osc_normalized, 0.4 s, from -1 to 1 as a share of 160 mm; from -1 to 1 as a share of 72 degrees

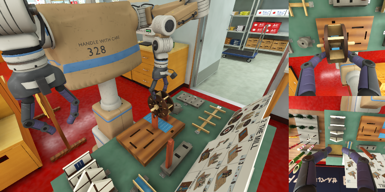R 320 -312 362, 0 0 -100, 0 100 0, 26, tips 0 -22 146, 0 21 146. L 278 115 219, -1 -7 -100, -3 -100 7, 45, tips 0 31 146, 0 -31 146. Base. Camera 647 -341 597, -60 58 -55, 72 70 -4

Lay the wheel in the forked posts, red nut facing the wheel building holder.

[0.000, 0.000, 0.000, 0.000, 0.000, 0.000, 0.58, 0.000, 0.000, 0.000, 0.000, 0.000, 0.000, 0.004, -0.001, -0.166, 0.000, 0.000, 0.000, 0.52, 0.000, 0.000, 0.000, 0.000, 0.000, 0.000, 0.000, 0.000, 0.000]
